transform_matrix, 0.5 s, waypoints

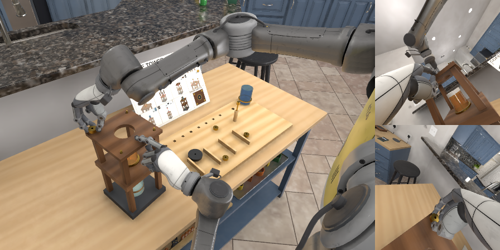R 729 126 321, -1 1 -100, 93 36 -1, 10, tips 17 38 132, 26 68 135, 6 60 131, -11 44 68. L 570 90 252, 87 6 -49, -49 -4 -87, 0, tips 27 -85 102, 30 -118 131, 5 -44 70, -11 -40 63. Base. Camera 186 463 836, 42 -64 -65, -83 -56 2
right matrix: -0.355 0.935 -0.010 0.729 0.935 0.355 0.006 0.126 0.009 -0.008 -1.000 0.321; gripper: 0.010; thumb: 0.017 0.038 0.132; index: 0.026 0.068 0.135; middle: 0.006 0.060 0.131; ring: -0.011 0.044 0.068
left matrix: 0.071 -0.488 0.870 0.570 -0.997 -0.042 0.058 0.090 0.008 -0.872 -0.490 0.252; gripper: 0.000; thumb: 0.027 -0.085 0.102; index: 0.030 -0.118 0.131; middle: 0.005 -0.044 0.070; ring: -0.011 -0.040 0.063
base: 0.000 0.000 0.000

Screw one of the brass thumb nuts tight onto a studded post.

right matrix: 0.532 0.847 0.002 0.729 0.847 -0.532 -0.001 0.130 0.000 0.002 -1.000 0.321; gripper: 0.011; thumb: 0.016 0.037 0.132; index: 0.026 0.069 0.135
left matrix: 0.073 -0.502 0.862 0.570 -0.997 -0.036 0.063 0.092 -0.001 -0.864 -0.504 0.247; thumb: 0.028 -0.086 0.102; index: 0.030 -0.100 0.136; middle: 0.006 -0.043 0.069; ring: -0.011 -0.040 0.064
base: 0.000 0.000 0.001
